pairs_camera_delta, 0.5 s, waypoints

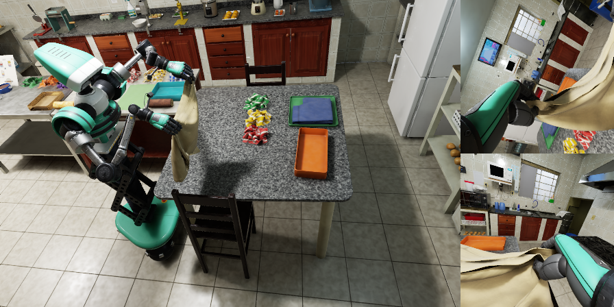R -262 -131 1497, 65 42 63, 65 12 -75, 0, tips 16 48 120, 19 62 126, 3 57 124, -13 54 122, -27 56 109. L -218 -386 1596, 60 43 67, -72 -7 69, 0, tips 10 -52 118, 20 -55 125, 2 -62 128, -13 -50 122, -28 -52 109. Base. Camera 2109, -13 -73 -68

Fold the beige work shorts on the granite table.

R: position x=+2 y=-12 z=-24 rotation rx=-13.4 ry=-5.6 rz=-3.1 thumb thumb_x=+4 thumb_y=+25 thumb_z=-15 index index_x=+1 index_y=-22 index_z=-9 middle middle_x=+1 middle_y=-8 middle_z=-4 ring ring_x=+0 ring_y=+0 ring_z=+0 little little_x=+0 little_y=+1 little_z=+0 | L: position x=+1 y=+2 z=+19 rotation rx=-8.7 ry=-2.8 rz=-3.9 thumb thumb_x=+10 thumb_y=-21 thumb_z=-12 index index_x=+0 index_y=+20 index_z=-10 middle middle_x=+2 middle_y=+17 middle_z=-8 ring ring_x=+0 ring_y=+1 ring_z=+0 little little_x=+0 little_y=-1 little_z=+0 | base forward=+0 left=+1 turn_left=-0.1
